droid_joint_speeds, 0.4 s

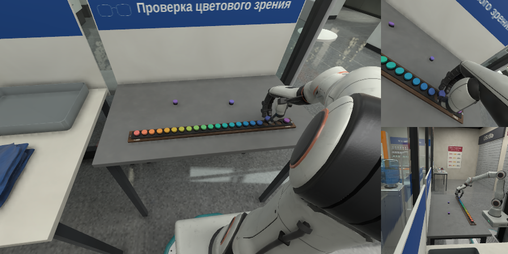R joints 43 -4 118 28 49 -81, 505 -255 59, 6 0 -100, 100 0 6, 15, tips 22 47 176, 33 84 178, 8 83 178, -14 61 79, -31 59 72. Torso joints 318. Base. Camera 19 146 564, 67 -8 -73, -11 -99 0

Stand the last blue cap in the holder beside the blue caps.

[0.00, 0.01, 0.02, 0.03, -0.03, -0.03, 1.00, 0.000, 0.000, 0.000, 0.000, 0.000, 0.000, 0.000, 0.000, 0.000, 0.000, 0.000, 0.000, 0.000, 0.000, 0.000, 0.000, 0.000, 0.000, 0.000]
